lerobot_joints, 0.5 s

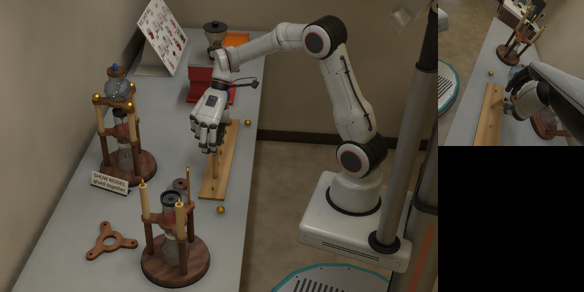R joints 19 22 102 12 86 -148, 550 -43 155, 0 0 -100, 6 100 0, 34, tips 21 39 176, 34 94 178, 9 94 178, -14 57 94, -30 56 85. Torso joints 471. Base. Camera -57 1322 1244, 32 -74 -59, -92 -39 -1
{"j1.pos": 19.4, "j2.pos": 22.4, "j3.pos": 101.5, "j4.pos": 12.5, "j5.pos": 85.6, "j6.pos": -147.7, "grip.pos": 25, "thumb_x.pos": 20.8, "thumb_y.pos": 39.1, "thumb_z.pos": 176.3, "index_x.pos": 34.2, "index_y.pos": 93.6, "index_z.pos": 178.1, "middle_x.pos": 9.4, "middle_y.pos": 94.4, "middle_z.pos": 178.0, "ring_x.pos": -13.8, "ring_y.pos": 57.0, "ring_z.pos": 93.5, "little_x.pos": -30.1, "little_y.pos": 55.6, "little_z.pos": 84.6, "t1.pos": 471.0, "forward.pos": 0.0, "left.pos": 0.0, "turn_left.pos": 0.0}

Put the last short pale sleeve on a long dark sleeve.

{"j1.pos": 19.6, "j2.pos": 24.9, "j3.pos": 103.1, "j4.pos": 15.3, "j5.pos": 81.4, "j6.pos": -149.3, "grip.pos": 24, "thumb_x.pos": 21.0, "thumb_y.pos": 39.0, "thumb_z.pos": 176.3, "index_x.pos": 34.2, "index_y.pos": 93.6, "index_z.pos": 178.1, "middle_x.pos": 9.4, "middle_y.pos": 94.4, "middle_z.pos": 178.0, "ring_x.pos": -13.8, "ring_y.pos": 57.0, "ring_z.pos": 93.7, "little_x.pos": -29.8, "little_y.pos": 55.7, "little_z.pos": 84.7, "t1.pos": 471.1, "forward.pos": -0.1, "left.pos": 0.2, "turn_left.pos": 0.0}
